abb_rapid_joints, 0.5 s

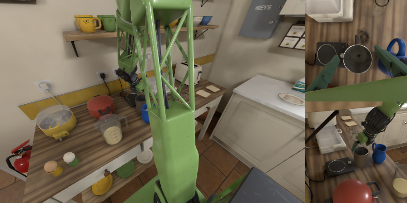R joints 9 14 129 136 -34 103, 604 -178 134, 11 -41 -91, -97 -26 0, 104. Torso joints 556. Camera 10 145 591, 65 -45 -61, -57 -82 0
MoveAbsJ [8.7,14.1,129.4,136.0,-33.8,102.7], vmax, fine, tool0;
g_MoveTo 104.0;
Set_torso [556.2];

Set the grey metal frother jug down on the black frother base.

MoveAbsJ [8.8,18.2,132.3,128.3,-29.2,111.8], vmax, fine, tool0;
